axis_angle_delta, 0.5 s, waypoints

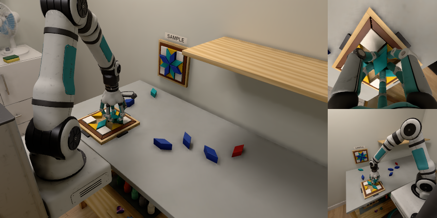R 438 245 61, 0 1 -100, -98 20 0, 35, tips 0 -28 146, 28 -9 146, 12 16 146, -16 23 146, -28 -10 147. Base. Camera -145 -577 722, 64 56 -52, 68 -74 4

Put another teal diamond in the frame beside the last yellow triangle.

position: 0.0 -0.1 -1.8; gripper: 2.0; thumb: 0.0 0.3 -0.2; index: -0.2 -0.2 0.0; middle: -0.2 -0.2 -0.1; ring: -0.1 -0.4 -0.1; little: 0.5 0.2 -0.2
base: 0.0 0.0 0.0
